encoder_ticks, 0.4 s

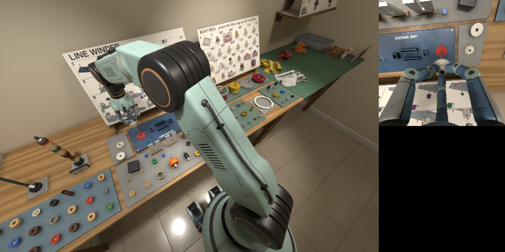R joints -19 33 73 -3 66 -35, 544 190 168, -1 0 -100, 57 82 0, 15, tips 0 -14 146, 14 8 146, -14 8 146. Torso joints 246. Base. Camera 37 170 669, 50 -32 -80, -53 -85 0
1832,2424,2873,2016,2800,1646,15,0,-14,146,14,8,146,-14,8,146,246,0,0,2048

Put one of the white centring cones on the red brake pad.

1834,2438,2871,2012,2785,1646,0,0,-7,143,5,3,141,-5,3,141,246,0,0,2048
